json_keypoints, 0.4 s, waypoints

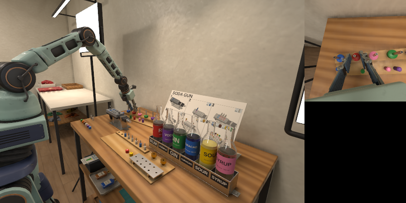R 699 252 70, 47 18 -86, 35 -94 -1, 34. Base. Camera 63 -734 422, 63 74 -24, 77 -64 1
{"arm": {"points": [642.7, 229.8, 173.4, 689.6, 276.9, 69.9, 708.2, 226.7, 69.4]}, "base": [0.0, 0.0, 0.000]}

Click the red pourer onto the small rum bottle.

{"arm": {"points": [642.5, 229.7, 173.5, 695.2, 261.0, 69.8, 702.1, 242.3, 69.6]}, "base": [0.0, -0.1, 0.000]}
